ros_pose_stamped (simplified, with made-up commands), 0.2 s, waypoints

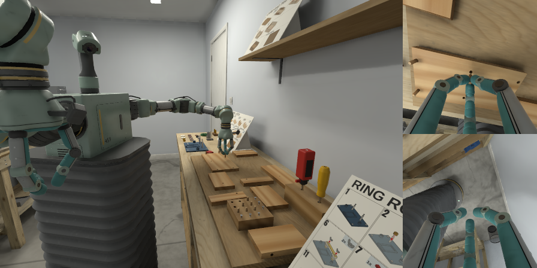R 252 -418 315, 0 0 -100, -59 -81 0, 16, tips 0 -16 147, 14 8 146, -14 8 146. L 512 468 87, 0 0 -100, 91 -42 0, 4, tips 0 10 146, 8 -4 147, -10 -5 146. Base. Camera 558 -668 462, -16 96 -22, 99 17 -1
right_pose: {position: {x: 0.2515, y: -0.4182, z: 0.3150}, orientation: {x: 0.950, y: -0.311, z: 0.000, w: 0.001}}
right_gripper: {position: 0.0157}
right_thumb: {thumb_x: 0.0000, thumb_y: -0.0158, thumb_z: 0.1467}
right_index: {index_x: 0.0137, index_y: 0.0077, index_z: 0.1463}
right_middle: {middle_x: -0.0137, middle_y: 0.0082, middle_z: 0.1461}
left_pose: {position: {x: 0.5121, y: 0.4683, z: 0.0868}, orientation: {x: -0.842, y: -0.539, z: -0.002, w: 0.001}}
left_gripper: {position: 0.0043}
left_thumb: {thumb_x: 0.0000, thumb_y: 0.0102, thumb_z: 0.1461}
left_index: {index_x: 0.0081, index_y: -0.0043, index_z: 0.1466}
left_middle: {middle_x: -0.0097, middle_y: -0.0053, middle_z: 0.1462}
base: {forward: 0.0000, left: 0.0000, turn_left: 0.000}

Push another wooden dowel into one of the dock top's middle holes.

right_pose: {position: {x: 0.2517, y: -0.4180, z: 0.3151}, orientation: {x: 0.950, y: -0.311, z: 0.000, w: 0.001}}
right_gripper: {position: 0.0159}
right_thumb: {thumb_x: 0.0000, thumb_y: -0.0158, thumb_z: 0.1464}
right_index: {index_x: 0.0141, index_y: 0.0075, index_z: 0.1462}
right_middle: {middle_x: -0.0140, middle_y: 0.0084, middle_z: 0.1462}
left_pose: {position: {x: 0.5132, y: 0.4683, z: 0.0795}, orientation: {x: -0.842, y: -0.539, z: -0.002, w: 0.001}}
left_gripper: {position: 0.0000}
left_thumb: {thumb_x: 0.0000, thumb_y: 0.0088, thumb_z: 0.1455}
left_index: {index_x: 0.0054, index_y: -0.0029, index_z: 0.1453}
left_middle: {middle_x: -0.0074, middle_y: -0.0044, middle_z: 0.1451}
base: {forward: 0.0001, left: 0.0001, turn_left: 0.000}
